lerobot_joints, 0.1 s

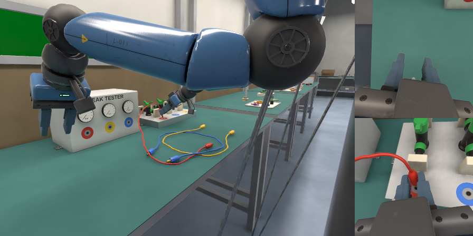R joints 7 6 74 32 -35 -42, 625 -213 873, 76 21 -62, 27 -96 0, 16. L joints 24 -14 119 11 -74 -34, 441 330 954, 53 4 -85, -13 -98 -13, 34. Torso joints 797. Base. Camera -31 474 1078, 61 -75 -25, -77 -63 -1
{"right_j1.pos": 6.8, "right_j2.pos": 5.5, "right_j3.pos": 74.4, "right_j4.pos": 32.1, "right_j5.pos": -34.6, "right_j6.pos": -41.6, "right_grip.pos": 17, "left_j1.pos": 23.7, "left_j2.pos": -14.2, "left_j3.pos": 118.6, "left_j4.pos": 10.6, "left_j5.pos": -74.1, "left_j6.pos": -33.6, "left_grip.pos": 36, "t1.pos": 796.6, "forward.pos": 0.0, "left.pos": 0.0, "turn_left.pos": 0.0}

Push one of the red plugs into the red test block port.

{"right_j1.pos": 6.7, "right_j2.pos": 6.0, "right_j3.pos": 72.6, "right_j4.pos": 32.9, "right_j5.pos": -33.4, "right_j6.pos": -42.6, "right_grip.pos": 15, "left_j1.pos": 23.7, "left_j2.pos": -14.2, "left_j3.pos": 118.6, "left_j4.pos": 10.6, "left_j5.pos": -74.1, "left_j6.pos": -33.6, "left_grip.pos": 36, "t1.pos": 796.6, "forward.pos": -0.1, "left.pos": -0.1, "turn_left.pos": 0.0}
